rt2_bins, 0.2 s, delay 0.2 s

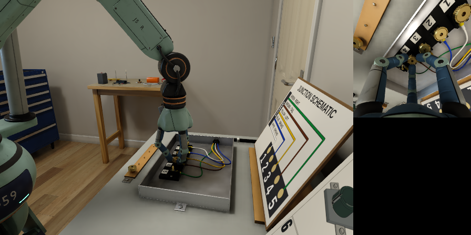R 463 201 39, 0 0 -100, 98 21 0, 20, tips 0 -18 147, 15 10 146, -16 9 147. Base. Camera 622 -348 343, -26 91 -31, 96 26 -3

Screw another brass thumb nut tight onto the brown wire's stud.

0 127 127 128 128 128 64 251 128 135 124 119 123 122 137 123 122 128 128 128
